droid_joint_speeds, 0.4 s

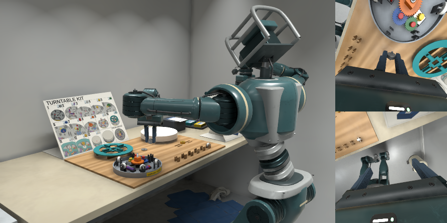R joints 123 73 -91 126 -63 109 -123, 307 -293 264, -1 0 -100, 0 -100 0, 110. L joints 94 46 -94 101 -88 87 -3, 469 206 103, 0 -1 -100, 85 53 0, 22. Torso joints 385. Base. Camera -626 1130 531, 71 -67 -20, -68 -73 1

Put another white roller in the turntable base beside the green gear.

[0.00, 0.00, 0.00, 0.00, 0.00, 0.00, 0.00, 0.00, -0.11, 0.27, -0.02, -0.28, -0.07, -0.08, 0.72, 1.00, 0.000, 0.000, 0.000, 0.000]
